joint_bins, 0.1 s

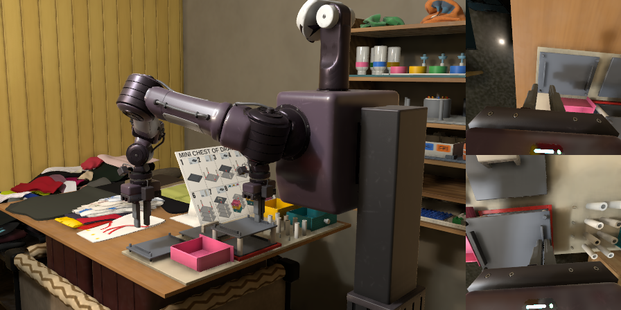R joints 103 35 -115 115 -70 3 -13, 410 -127 91, 0 0 -100, 0 -100 0, 3. L joints 109 30 -126 81 -66 20 -40, 566 216 116, 0 0 -100, 0 -100 0, 22. Torso joints 784. Base. Camera -620 990 554, 71 -69 -17, -70 -72 0

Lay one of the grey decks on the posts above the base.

128 128 128 128 128 128 128 51 128 128 128 128 128 128 128 52 128 128 128 128
